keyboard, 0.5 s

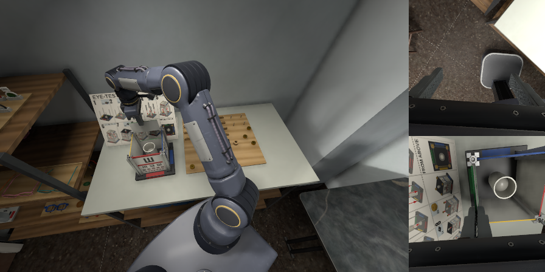R -290 519 484, 0 100 0, 19 0 -98, 2. L -547 428 36, 0 100 0, 74 0 67, 110. Base. Head -42 52. Camera 1602, 0 79 62, 100 0 0

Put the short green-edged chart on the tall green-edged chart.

R> f13 x2
